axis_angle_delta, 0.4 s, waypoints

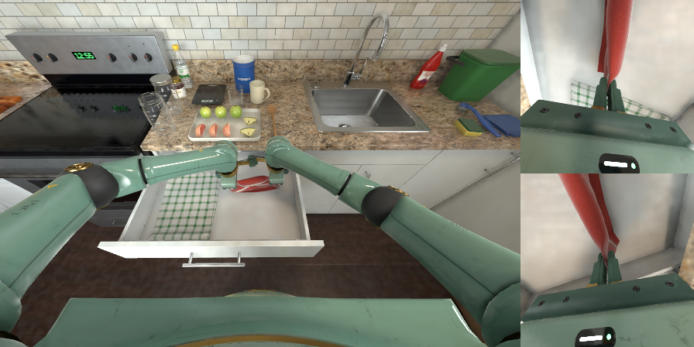R 532 -54 120, 25 -1 -97, 97 3 25, 4. L 515 107 120, 25 1 -97, -97 -2 -25, 4. Base. Head 0 52. Camera 119 0 681, 62 0 -79, 0 -100 0

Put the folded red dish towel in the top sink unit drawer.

right position: -3.4 0.0 -3.7; rotation: -0.11 0.35 0.93 0.1; gripper: 0.0
left position: -3.0 0.0 -3.7; rotation: 0.76 -0.52 0.39 0.1; gripper: 0.0
base: 0.0 0.0 0.0
